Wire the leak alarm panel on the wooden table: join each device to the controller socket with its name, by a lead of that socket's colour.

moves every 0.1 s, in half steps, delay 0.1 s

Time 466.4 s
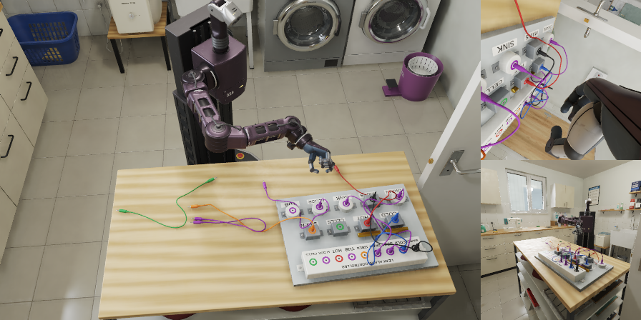C552 R561808478506534406600503507012t514522590i514557591m505536562r492534556l482533550e471782500

B504514490
B507525482
R507500507 B510535475
B513544469
B516551464
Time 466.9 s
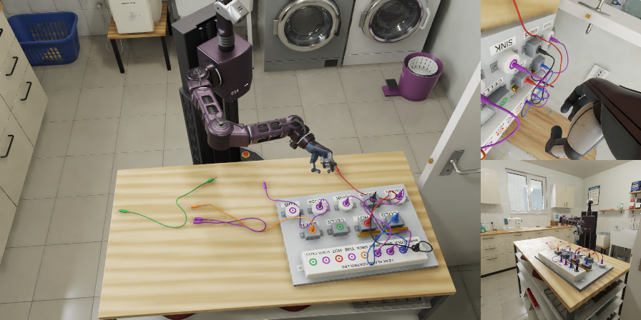C552 R563808478501534406600503503012t514522590i514557591m505536562r492534556l482533550e475782504

B518558459
B519562456
B520564454
B521565453
B521564454
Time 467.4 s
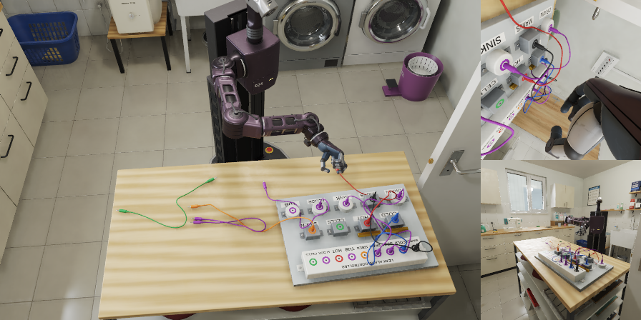C552 R571808477487534407599503487012t514522590i514557591m505536562r492534556l482533550e488782517

B520562455
B518557459
B516553462
B513546467
B510536474
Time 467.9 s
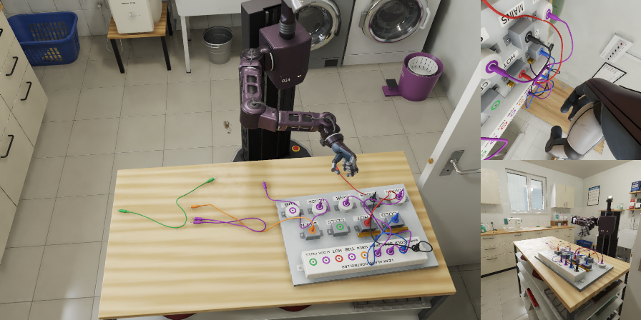C552 R579808474472534410596503471012t514522590i514557591m505536562r492534556l482533550e503782527

B508527481
B505517488
hold
hold
hold
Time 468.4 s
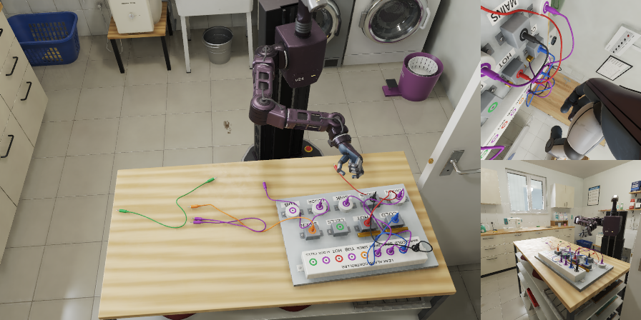C552 R582808473466534412594503465012t514522590i514557591m505536562r492534556l482533550e509782531

hold
hold
hold
hold
hold
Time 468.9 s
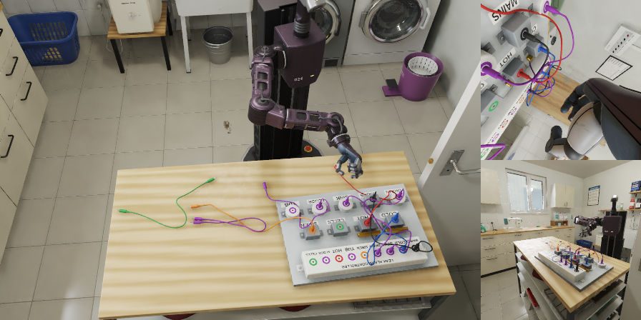C552 R582808473467534412594503466012t514522590i514557591m505536562r492534556l482533550e509782531

R489498502
R475498501500502500500
R450500498501508497500
R427500496502514496500
R404504493503520493500
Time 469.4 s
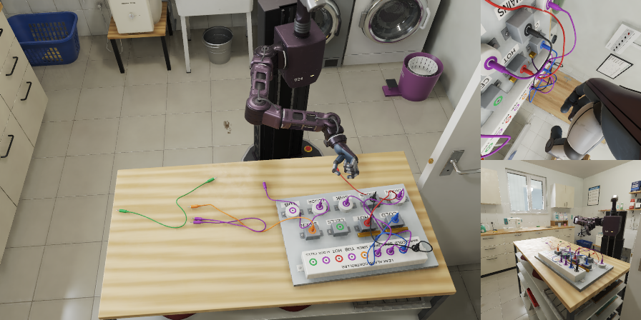C552 R577808473465534413593503464012t514522590i514557591m505536562r492534556l482533550e505782531

R390504490505524492500e431500517
R385506488504528491500
R387506487504530491500
R387506487505530492500
R387506487506530491500
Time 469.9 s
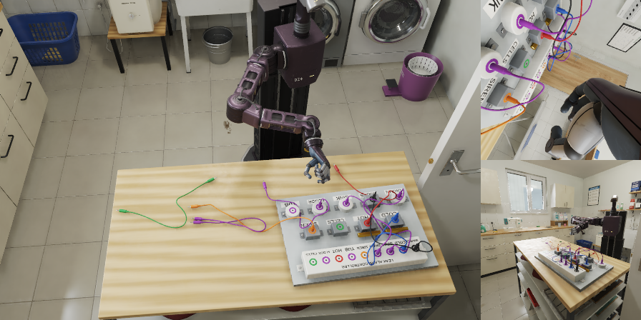C552 R550810470451540423584498446012t514522590i514557591m505536562r492534556l482533550e488784536

R387506487505530490500e442504528
R384508487504532491500e443502530
R384506487505530492500e451498530
R384506487505530492500
R386506486504530491500
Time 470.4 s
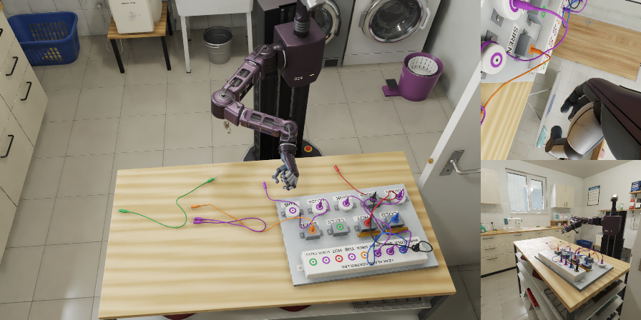C552 R520812467436548439567495426012t514522590i514557591m505536562r492534556l482533550e474785543

R383504485504530491500
R383506485505530490500
R384506487506530491500
R384506487505530492500e476498522
R383506485505530492500e479494520
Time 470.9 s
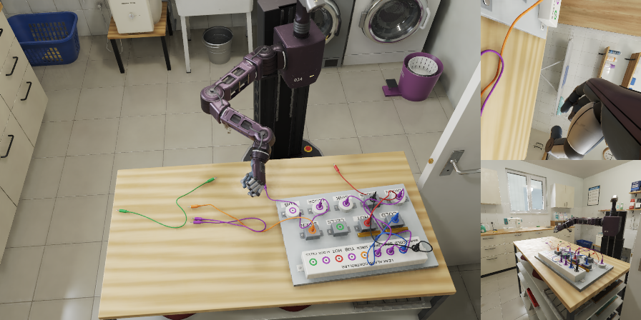C552 R491814464428556459546494411012t514522590i514557591m505536562r492534556l482533550e464787550

R383506485504530491500
R386508486504530491500
R394516488504530491500
R408526488504530491500
R431548491505530492500
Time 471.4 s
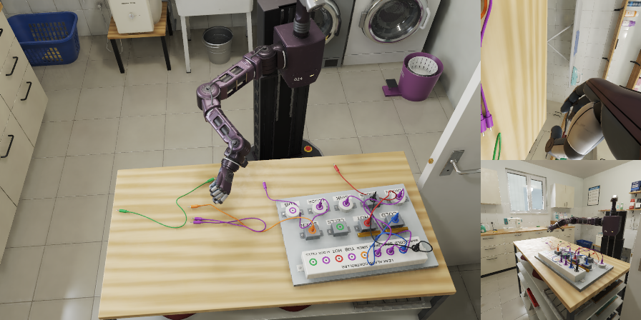C552 R462817461425563481521495402012t514522590i514557591m505536562r492534556l482533550e461786553

R453568492505528492500
R474588495505528492500
R491598496504526491500
R500592500503520493500
R503574501502514496500
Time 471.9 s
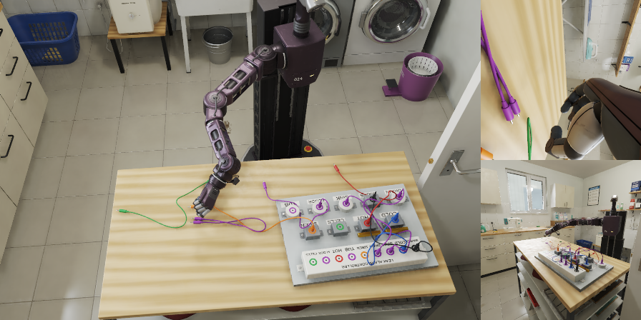C552 R450835459428569502496499400012t514522590i514557591m505536562r492534556l482533550e468793547

R501548502501510497500e526518484
R501528502
R502510503
R502504503
hold
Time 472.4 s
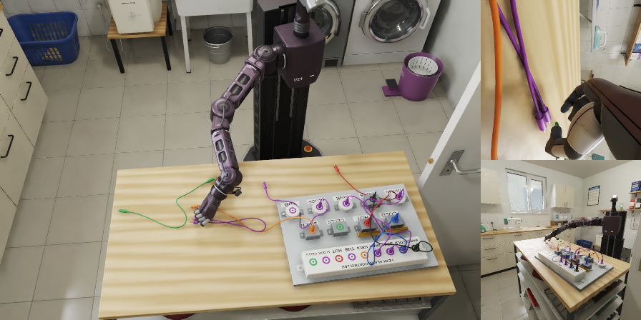C552 R450847459430571508488500401012t514522590i514557591m505536562r492534556l482533550e473797543

hold
hold
hold
R498506508500498500500
R496514512t501503499i501497499m500500499r500500499l500500499
R496522512500498500500t500501500i500499500m500501500r500501500l501500500
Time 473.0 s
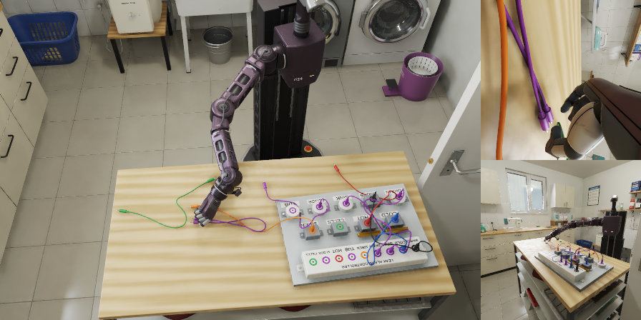C552 R450849460430571508489500401012t514522590i514557591m505536562r492534556l482533550e473797544

R498524508500498500500t501505499i501496499m500500499r500500499l500500499
R500522504t500500501i500500501m500500501r500500501l500500501
R500516500t500503499i500496499m500500499r500500499l500500499
R502516496t500507497i501493498m500500498r500500498l500500498
R501518494t500499500i500502502m500500501r499500500l501500500
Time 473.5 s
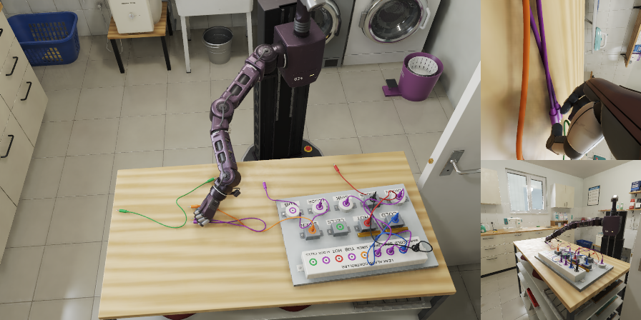C552 R449852461430571506490499401006t515526590i515552589m505536562r492534555l482533550e472799544

R502516496503498501500i499505504r500500501l500500501
Rt500495502i498508505
Ri498507505
Ri498507506
hold
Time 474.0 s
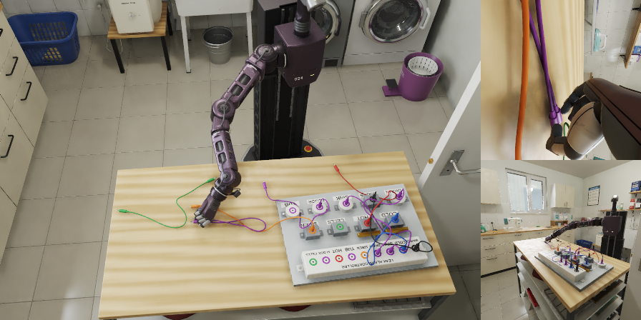C552 R450852460430571505491498400008t515524590i515554589m505536563r492534555l482533550e473800544

Ri499506506
R497512499t499494500i498512505
R497506499i498514505
R495502496i498513504
R499490491i500499498
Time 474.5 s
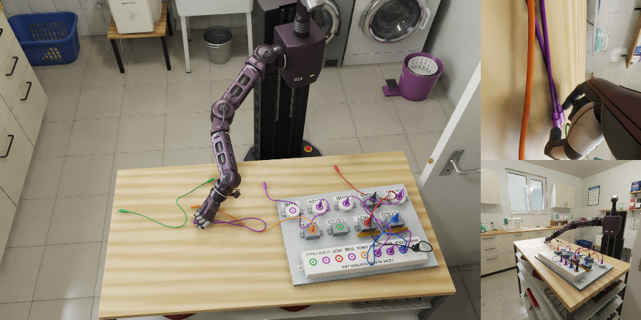C552 R449853460430571506491500400020t514519590i513566595m505536563r492534555l482533550e473800544

R503488486i501494497
R503494482i501493497
R501498483
R500500493
hold
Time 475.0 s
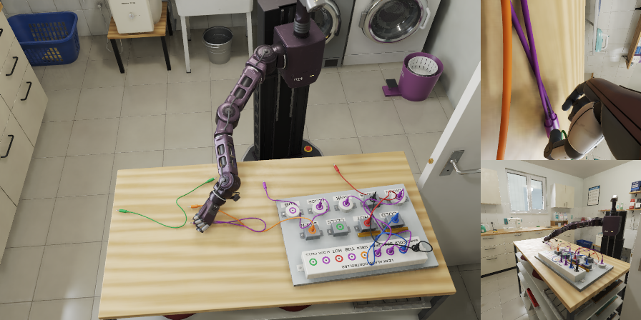C552 R449852456430571507491500400018t513518590i514561591m505536563r492534555l482533550e478801541

hold
hold
hold
hold
R502492503t500502500i500496500
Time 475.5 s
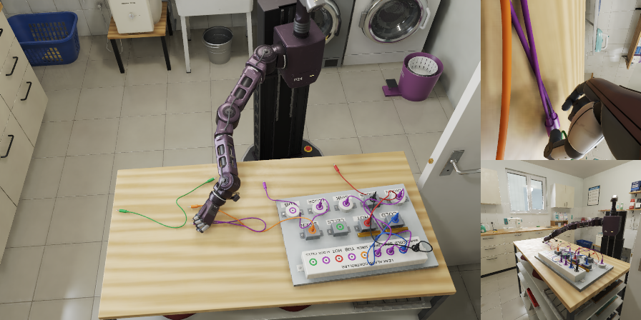C552 R449852456429571507491500400018t513518590i514561591m505536563r492534555l482533550e479801541

R502486508
R502478515t501503500
R502474522t501501500i500499500
R502478522t500502499i500497499m500500499l500500499
R503484520t500502500i500499500l501500500
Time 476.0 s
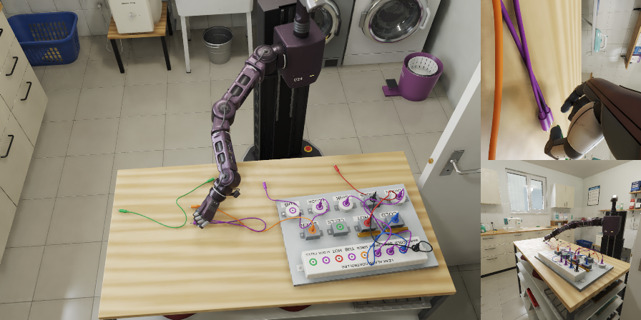C552 R449848458429571507491500400013t514521590i514557591m505536563r492534555l482533550e474798543

Rt500503499i501496499r500500499
Rt500500501i500501501r499500500
Rr500500501
Rr500500501
hold
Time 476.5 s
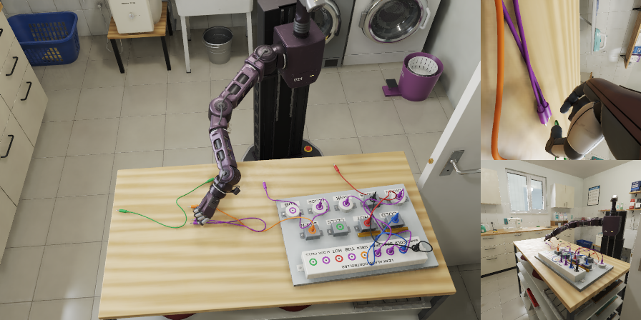C552 R449847460430571507491500400011t514522591i515556592m505536562r492534556l483533550e471797545

R501502502t500502499i500498499r500500499
R501512502500496500500t501506498i501494498m500500499r500500498l500500499
R501522502500494500500t500503499i500497499m500501500r500500499l499500500
R501528502500494500500t501506498i501494498m500500498r500500498l500500498
R500526500t500498501i500502501m500500501r500500501l500500501
R502520499
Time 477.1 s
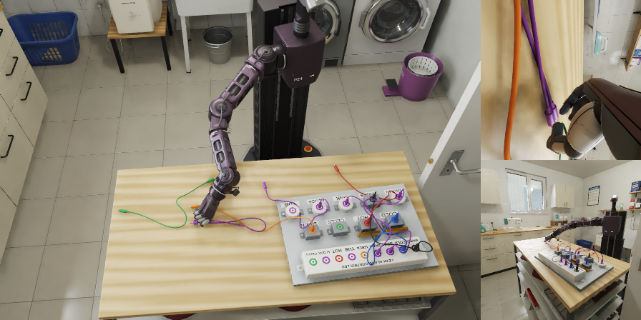C552 R449851460429571505493500400005t515526589i515552590m505537561r492534554l482533549e472799545

R502516499i499505502l500500501
R502518496i499505503
R501518494i499505503
Ri499505504
Ri499505504
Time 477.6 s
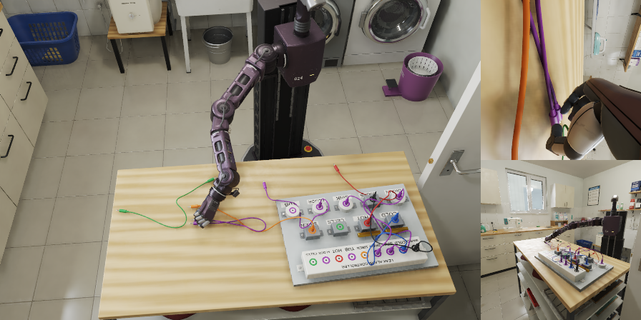C552 R449852459429571503494499400008t515524590i515553589m505536562r492534555l482533550e473800544

Ri499506505
hold
R501516497t499494500i498513505
R501510497i497514505
R501502497i498514504
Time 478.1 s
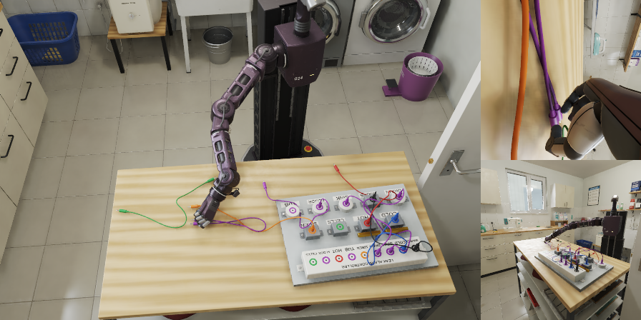C552 R449852459430571503494498400013t514521590i514557590m505536562r492534555l482533550e473800544

R498502492i498510504
R498496485i500499500
R504492483i501494498
R504494483i501493497
R501498490
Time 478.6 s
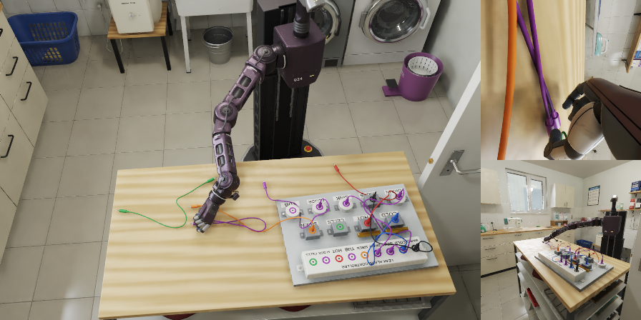C552 R449852456430571504494500400020t514518590i513564593m505536562r492534555l482533550e476801542

hold
Ri500499500
Rt501501500
hold
hold
R501498502
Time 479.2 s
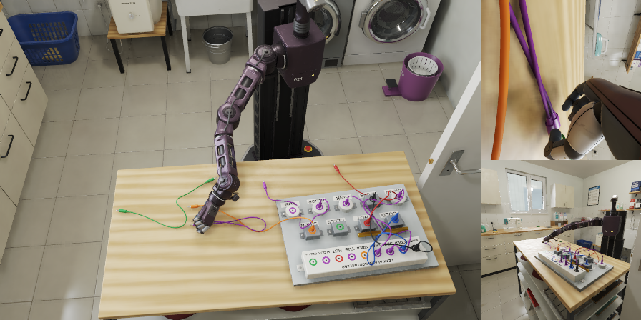C552 R449852455429571504494500400017t514518590i514561592m505536562r492534555l482533550e479801541

hold
hold
hold
R502492503t500501500i500499500
R502486508500498500500t500503499i501496499m500500499r500500499
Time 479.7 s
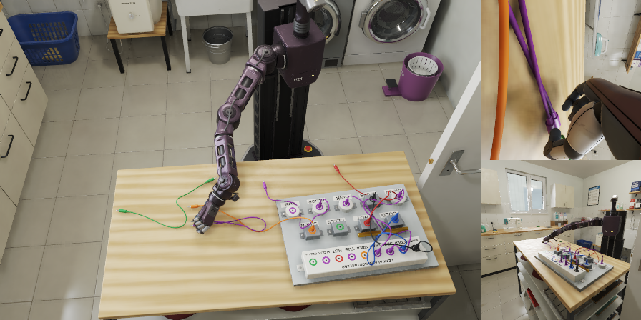C552 R449852454429571504494500400017t514518590i514561592m505536562r492534555l482533550e479801541

R502478515t500503500i500496500m500501500r499500500e472480515
R502474522t500503499i501496499r500500499e466476516
R500478523t500501501i500499501m500500501r500500501
R501484521t500503499i501496499m500500499r501500500
Rt500500501i500500501m500499500r500500501
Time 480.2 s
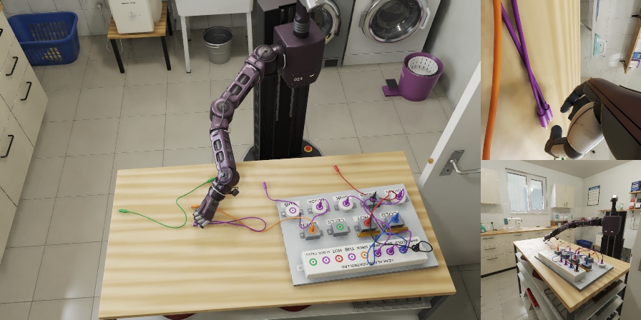C552 R449847458429571504495500400012t514522590i515556591m505537562r492534555l482533550e473797544

hold
Rm500500501
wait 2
R501508502500496500500t500502499i500498499r500500499
R501518502500494500500t501506498i501494498m500500498r500500498l500500499
R500526500500494500500t500503499i500497499m500500499r500500499l501500500
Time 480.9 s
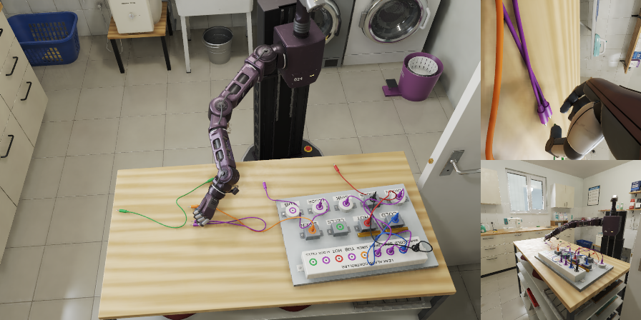C552 R449847459429571503496500400011t514522591i515556592m505537563r492534556l482533550e471797545

R500528500500494500500t500500501i500501500m500500501r500500501
R502524499i499503501m500500501r500500501l500500501
R502518499
R502518496t500499500
R503520493502500499500i499503503
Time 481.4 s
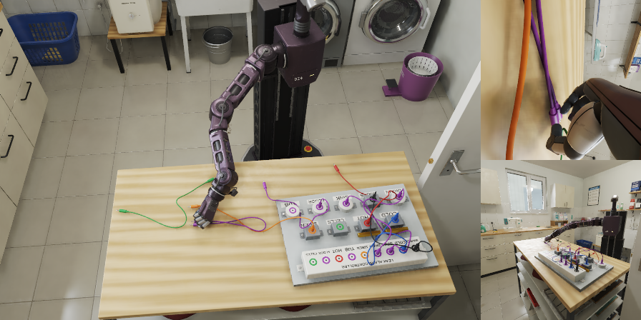C552 R449852458429571500499499400008t514524591i515553590m505537562r492534555l482533550e472799545

hold
Ri499504504
Ri499504504
Ri499504505
hold
R502514499t499494500i498511504
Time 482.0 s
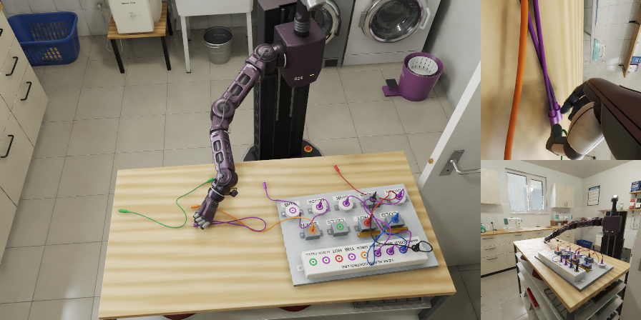C552 R449852458430571499499498400009t514524591i515554590m505537562r492534555l482533550e473800544

R502506499i498513504
R501502494i498514504
R499502487
R500498481i500500499
R506494482i501494498
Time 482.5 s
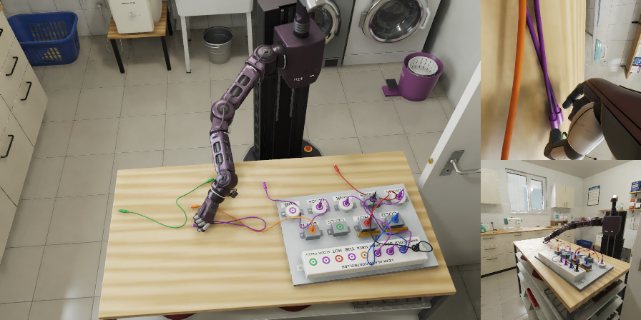C552 R449852456430571500499500400021t514518591i513567594m505537562r492534555l482533550e474800543

R504496488i501494498
R503498493
Ri500498499
hold
hold
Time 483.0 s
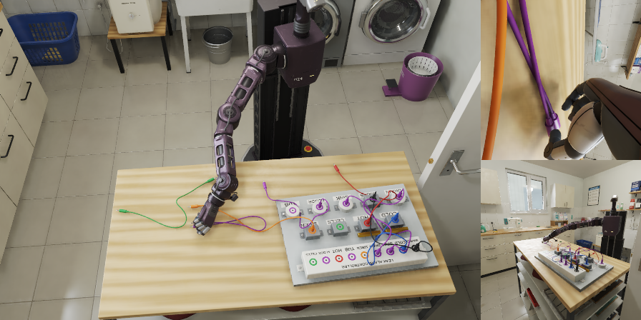C552 R449852453430571501499500400019t513518591i514561592m505537562r492534555l482533550e479801541

hold
hold
R500492504t501504500i501496500
R500486507498500501500t500501499i500498499l501500499
R501478516t501505498i501494498m500500498r500500498l501500498
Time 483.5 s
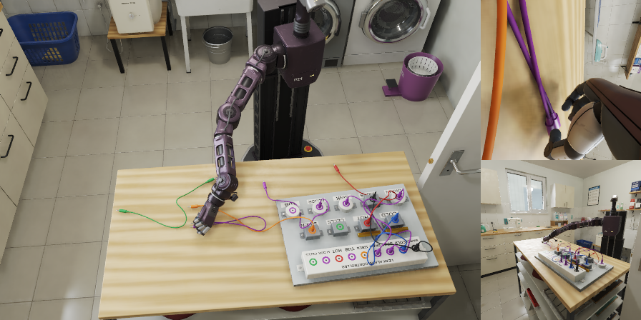C552 R449852453430571501499500400017t514518591i514560591m505537562r492534555l482533550e479801541

R502476522t500500499i500499500m499500500r500501500l501500500
R500478523t501504499i501495499m500500499r500500499l500500499
R503484520t500499501i500500501m500500501r500500501l500500501
Rt500504500i500495499m500500499r500500499l500500499
R501496506t500499501i499502501m500500501r500500501l500500501
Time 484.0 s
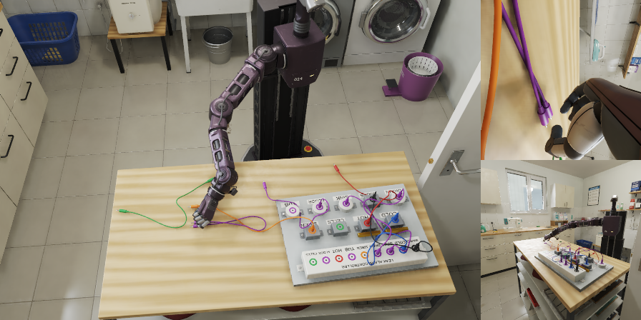C552 R449847457429571500499499400010t514522589i515555590m505537561r492534555l482533549e472797545

hold
hold
hold
R503506501501498502500t500501500i500498500
R503518501501494502500t500506498i501494498m500500498r500500498l500500499
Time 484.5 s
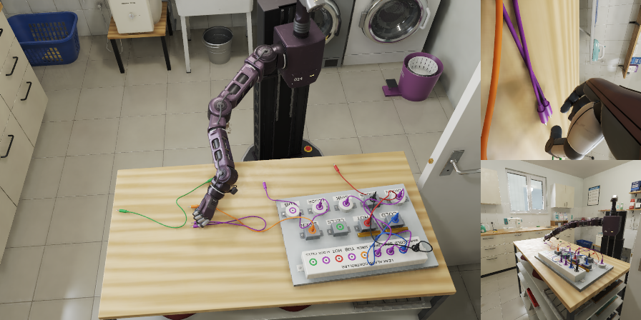C552 R449847457429571500499500400012t514522590i514557591m505536562r492534556l482533550e471797545

R503526501500494500500t500503499i500498499m500500499r500500499
R503528501500494500500t501507498i501494498m500500498r500500498l500500498
R503522501t500498501i499502501m500500501r500500501l500500501
R502516499
R503516498i499504503m500500502
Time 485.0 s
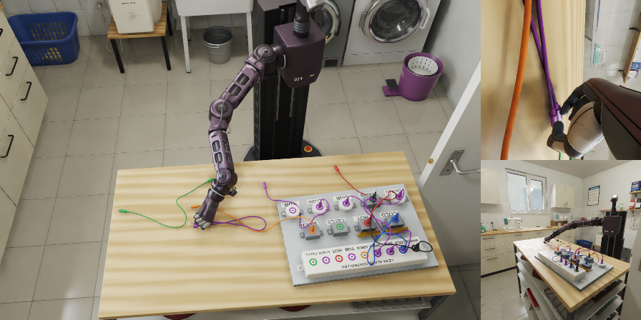C552 R449852457429570497503499400005t515526589i515552590m505536561r492534555l482533549e472799545

R502518496i499503503
Ri499504503
R502518496
Ri499505504
hold
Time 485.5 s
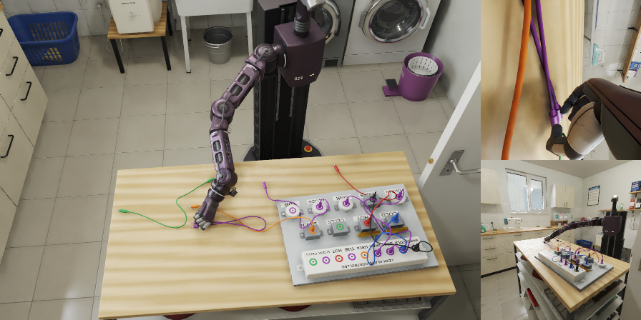C552 R449852457429570497503498400008t514524590i515553589m505536562r492534555l482533550e473800544

Ri499505505
hold
hold
R500510500t499494501i498511504
R501502497i498512504
R499502491i498513503
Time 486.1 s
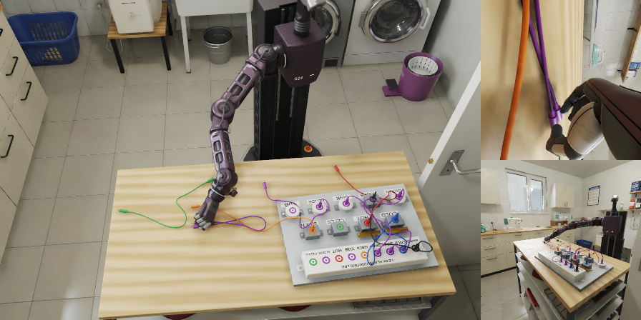C552 R449852456429571496504498400011t514523590i514556591m505536562r492534555l482533550e473800544

R499502484
R502502480i500502500
R506496482i501495498
R504496491i501493498
Rt501501499
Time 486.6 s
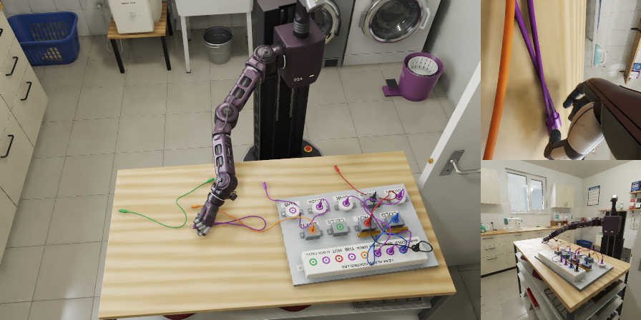C552 R449852452429571498504500400021t513517591i513566593m505536562r492534555l482533550e478801541

R501498502
Ri500499499
hold
hold
hold
